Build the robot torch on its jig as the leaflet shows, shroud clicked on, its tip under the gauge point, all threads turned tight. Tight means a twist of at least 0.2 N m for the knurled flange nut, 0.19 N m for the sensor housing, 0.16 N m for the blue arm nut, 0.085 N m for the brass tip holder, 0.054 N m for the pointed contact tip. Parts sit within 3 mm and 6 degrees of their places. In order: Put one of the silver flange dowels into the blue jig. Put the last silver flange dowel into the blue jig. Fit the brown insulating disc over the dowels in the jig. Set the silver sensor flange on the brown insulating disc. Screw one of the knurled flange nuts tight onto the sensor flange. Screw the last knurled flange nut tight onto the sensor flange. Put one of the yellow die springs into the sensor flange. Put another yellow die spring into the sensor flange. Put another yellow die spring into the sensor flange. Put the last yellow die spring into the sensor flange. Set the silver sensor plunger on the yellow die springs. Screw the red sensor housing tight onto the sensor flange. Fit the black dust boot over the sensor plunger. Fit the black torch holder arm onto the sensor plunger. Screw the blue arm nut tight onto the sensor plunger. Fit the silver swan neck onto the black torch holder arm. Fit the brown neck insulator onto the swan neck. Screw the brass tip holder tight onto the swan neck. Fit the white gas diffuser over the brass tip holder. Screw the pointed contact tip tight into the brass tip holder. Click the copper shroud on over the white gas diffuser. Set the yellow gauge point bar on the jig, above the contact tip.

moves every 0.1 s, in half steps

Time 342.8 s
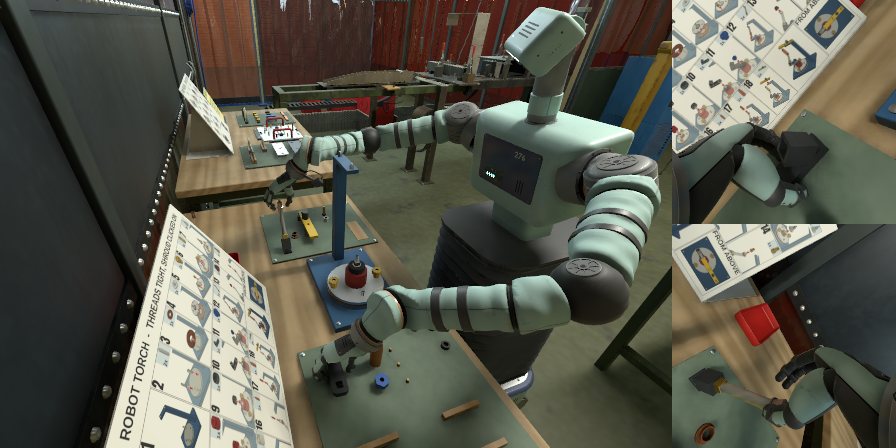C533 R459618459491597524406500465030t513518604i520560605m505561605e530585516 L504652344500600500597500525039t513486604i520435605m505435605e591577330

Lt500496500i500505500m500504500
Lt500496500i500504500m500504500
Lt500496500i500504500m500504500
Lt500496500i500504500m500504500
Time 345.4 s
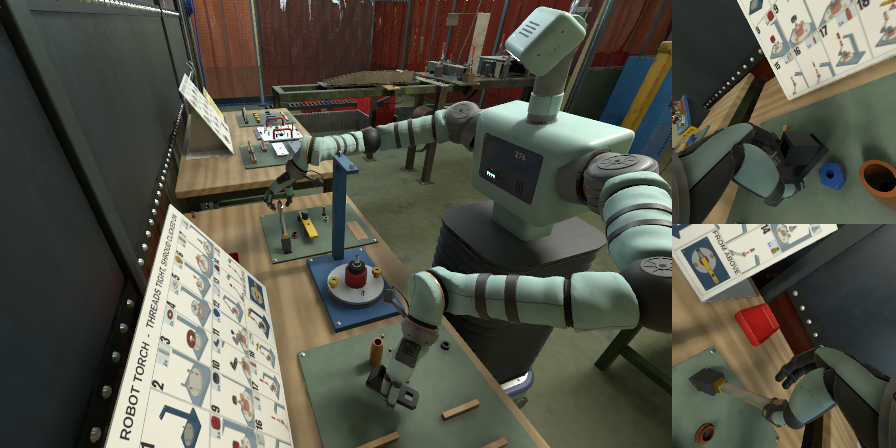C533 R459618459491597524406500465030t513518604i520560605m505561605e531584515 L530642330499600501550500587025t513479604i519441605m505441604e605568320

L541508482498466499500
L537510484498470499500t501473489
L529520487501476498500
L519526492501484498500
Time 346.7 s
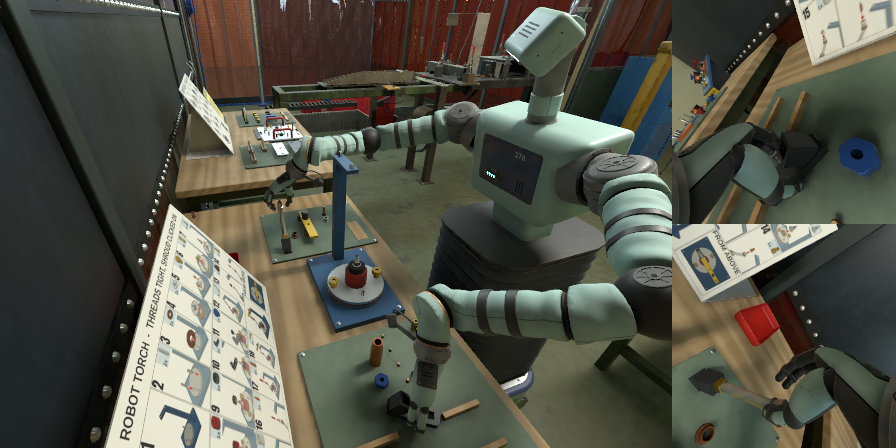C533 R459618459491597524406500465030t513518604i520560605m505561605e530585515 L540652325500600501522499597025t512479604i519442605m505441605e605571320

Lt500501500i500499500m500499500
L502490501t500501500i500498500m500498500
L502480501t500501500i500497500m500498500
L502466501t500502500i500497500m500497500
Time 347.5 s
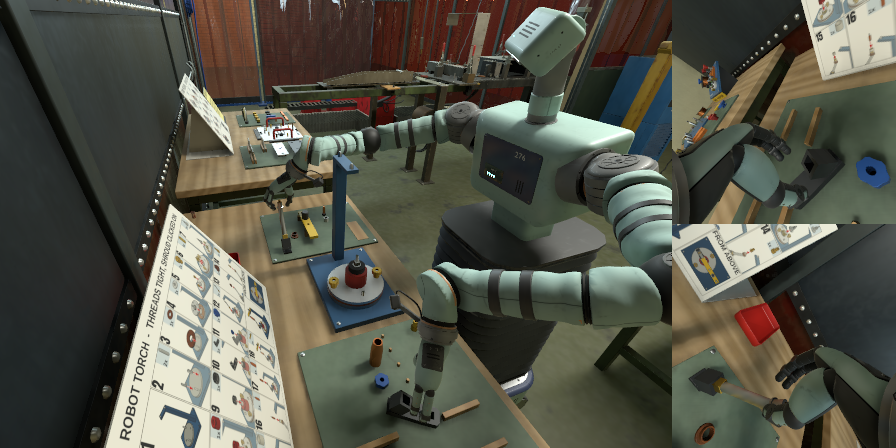C533 R459618459491597524406500465030t513518604i520560605m505561605e530585515 L540638325500600501522499598043t512488604i520434605m505433605e607564318

L502478501500520500500
L502492501500542500500
L503496500500568500500e545492483
L503498500500590500500
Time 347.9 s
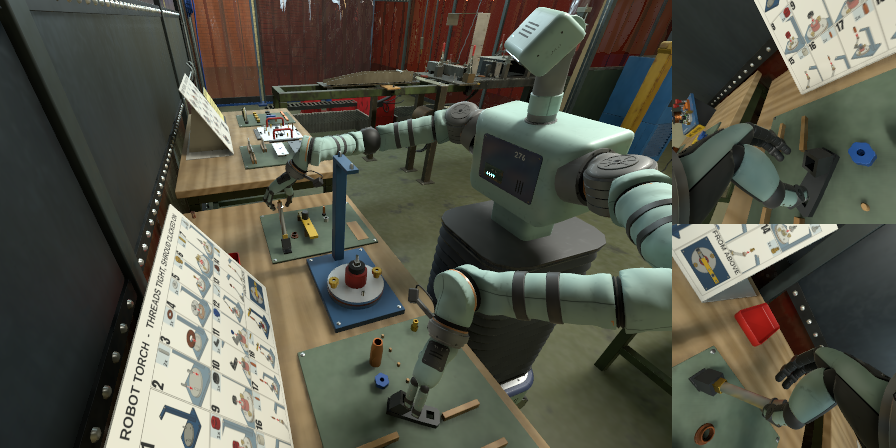C533 R459618459491597524406500465030t513518604i520560605m505561605e531585515 L540636325501600501559499581043t512488604i520434605m505433605e614562316

L503498500499600502500
L503496500500602503500
L503496500502594501500
L502498501502582501500e511476499
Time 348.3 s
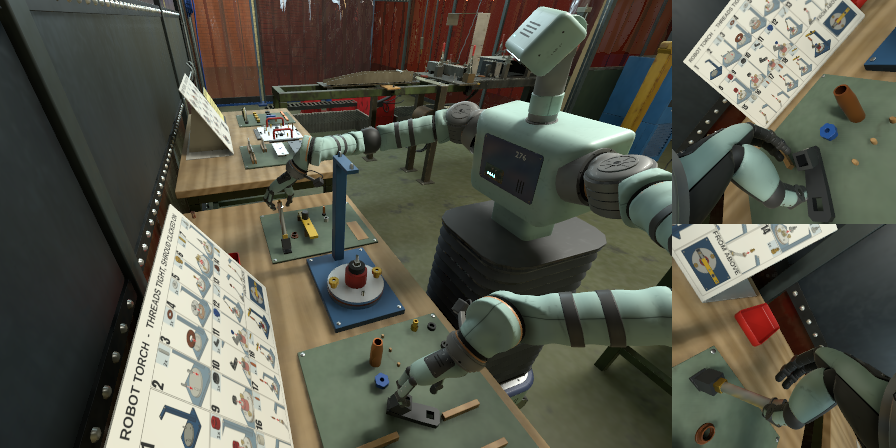C533 R459618459491597524406500465030t513518604i520560605m505561605e531584515 L540637325501600500598499521043t512488604i520433605m505433605e626559313

L502498501502574501500
L501496498502566501500
L498494499502560501500
L500496500502560501500e500542497
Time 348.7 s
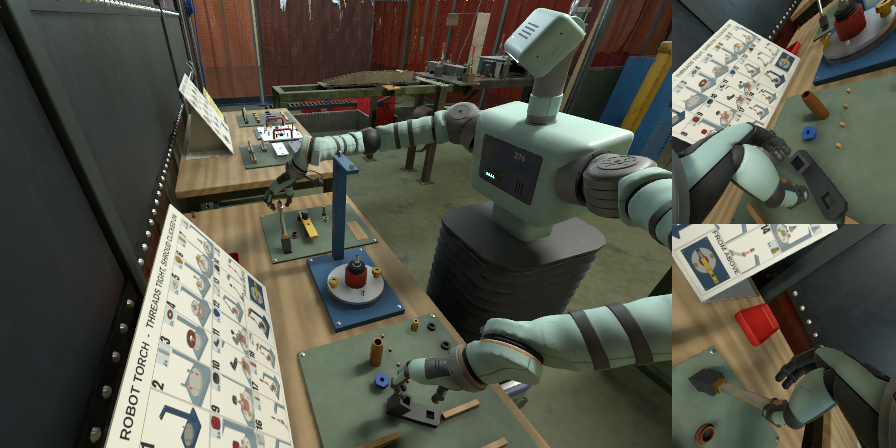C533 R459618459491597524406500465030t513518604i520560605m505561605e530585515 L540636325501600500596499471043t512488604i520433605m505433605e626556313

L502496501500574500500
L503496503500592500500
L500496503502604501500
L499496504502606501500
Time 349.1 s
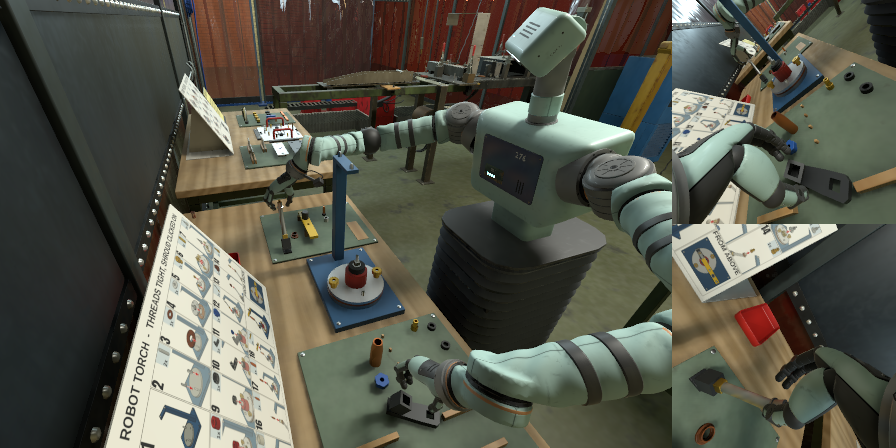C533 R459618459491597524406500465030t513518604i520560605m505561605e530585515 L540636325500600500554500416043t512488604i520433605m505433605e621568314

L499496504500604500500e416566540
L500496503500602500500e408566552
L506500502498584499500
L503500503497558497500e439522540
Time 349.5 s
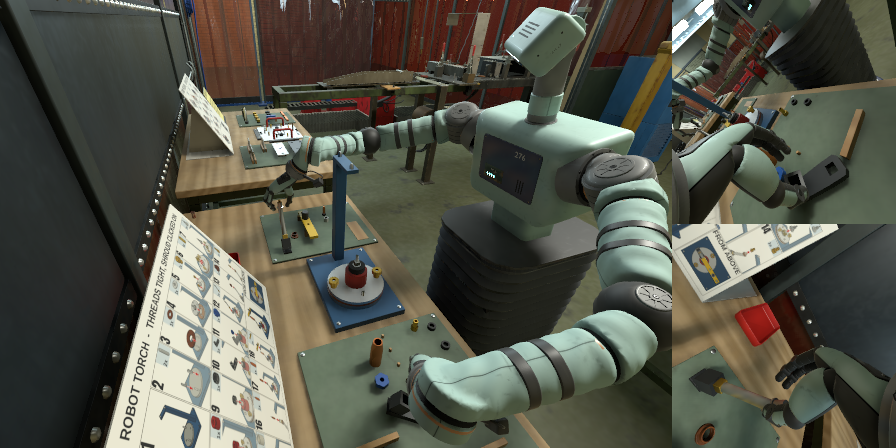C533 R459618459492597524406500465030t513518604i520560605m505561605e531585515 L540636325499600502493502400043t512488604i520433605m505433605e604579322

L502496501496534499500
L503498503
hold
L503496503498500499500
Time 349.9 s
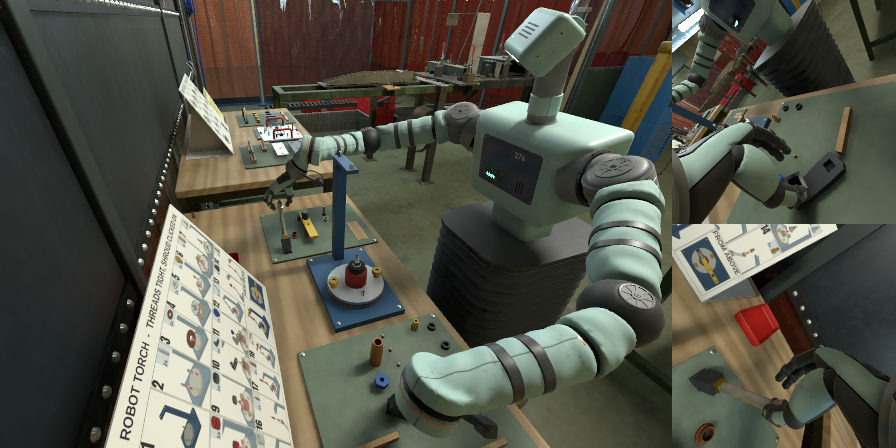C533 R459618459491597524406500465030t513518604i520560605m505561605e530585516 L540636325499600501478501402043t512488604i520433605m505433605e600581325

L502496501
hold
hold
hold
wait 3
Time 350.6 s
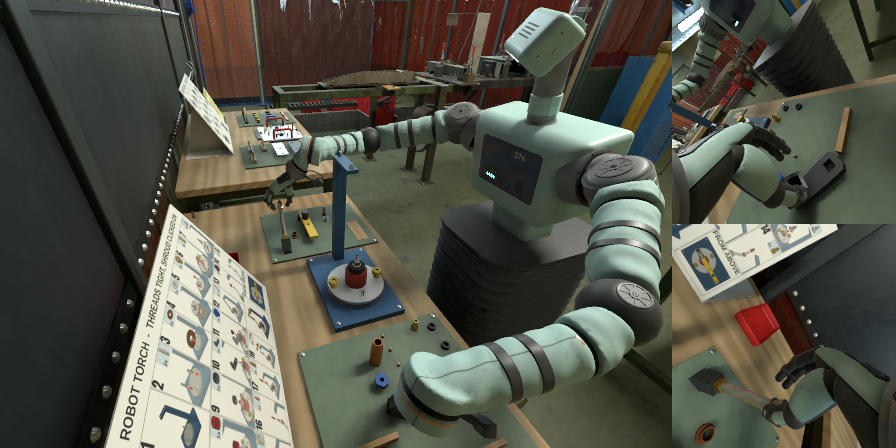C533 R459618459491597524406500465030t513518604i520560605m505561605e530585516 L540636325500600500478500402043t512488604i520433605m505433605e600581325

L503512503500502500500
L505530504
L506546505498502499500
L506556502498504499500
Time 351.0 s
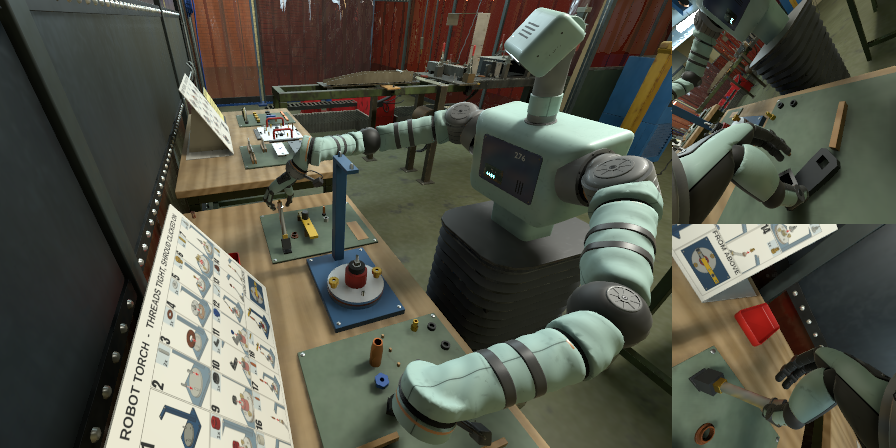C533 R459618459491597524406500465030t513518604i520560605m505561605e530585516 L540643325500600500477500403043t512488604i520433605m505433605e599584327

L503548503500502500500
L503534503
L503516503
hold
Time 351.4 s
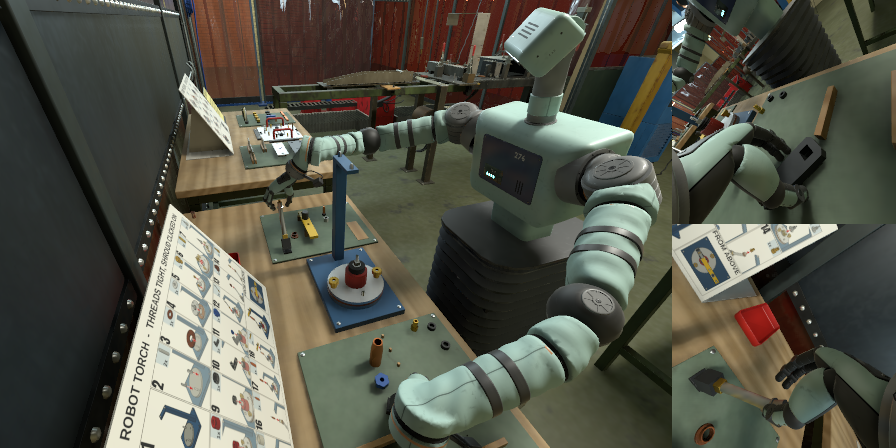C533 R459618459491597524406500465030t513518604i520560605m505561605e530585516 L540652325500600501476501403043t512488604i520433605m505433605e596589330

hold
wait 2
Lt501494500i500505500m501505500
hold
Lt500494500i500505500m500505500
